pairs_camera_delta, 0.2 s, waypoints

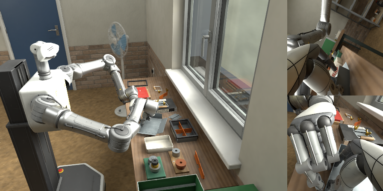R -2 178 1486, -31 81 50, 27 -43 86, 23, tips 14 24 135, 15 79 136, 7 47 80, -11 43 71. L -31 160 1457, 44 89 -12, 20 4 98, 24, tips 14 -22 135, 16 -79 136, 7 -47 80, -11 -44 72. Base. Camera 837, -4 -90 -44

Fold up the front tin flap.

R: position x=-3 y=+4 z=+3 rotation rx=+0.5 ry=-1.2 rz=+0.5 grip=+1 thumb thumb_x=+0 thumb_y=-1 thumb_z=+0 index index_x=+1 index_y=-1 index_z=+0 middle middle_x=+0 middle_y=+0 middle_z=+0 ring ring_x=+0 ring_y=+0 ring_z=+0 | L: position x=+2 y=-3 z=+0 rotation rx=+0.0 ry=+1.1 rz=-0.8 grip=+1 thumb thumb_x=+0 thumb_y=+1 thumb_z=+0 index index_x=+0 index_y=+0 index_z=+0 middle middle_x=+0 middle_y=+0 middle_z=+0 ring ring_x=+0 ring_y=+0 ring_z=-1 | base forward=+0 left=+0 turn_left=+0.0
